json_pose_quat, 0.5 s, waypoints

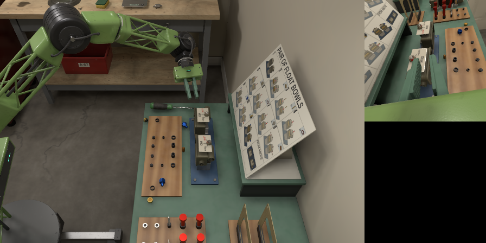R 992 84 1064, 3 -89 -45, -100 -4 1, 18. Base. Camera 782 -726 1866, 13 65 -75, 98 -19 1
{"arm": {"position": [0.992, 0.084, 1.064], "rotation": [0.366, 0.617, -0.588, 0.375], "gripper": 0.018}, "base": [0.000, 0.000, 0.000]}

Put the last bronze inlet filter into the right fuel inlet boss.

{"arm": {"position": [0.941, 0.031, 1.023], "rotation": [0.274, 0.707, -0.546, 0.355]}}
